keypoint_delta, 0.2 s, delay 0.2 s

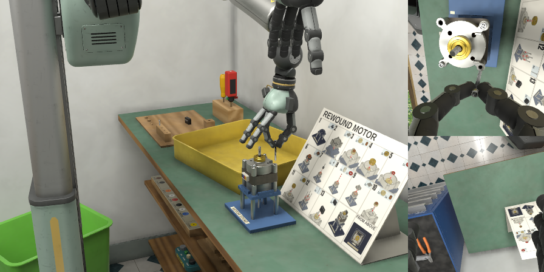R 157 179 930, 0 100 0, -21 0 98, 126, tips 0 -75 145, 23 74 147, 0 74 147, -23 74 147. L 179 497 1386, -12 99 -4, 94 12 32, 0, tips 0 9 145, 23 -87 141, 0 -7 147, -23 -87 141. Base. Camera 1528, -1 32 95, 100 3 0

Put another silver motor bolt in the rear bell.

R500500501500500499500500499 L502508502496500499496499499t500494498i500500500m500508496r500500500 B500500500
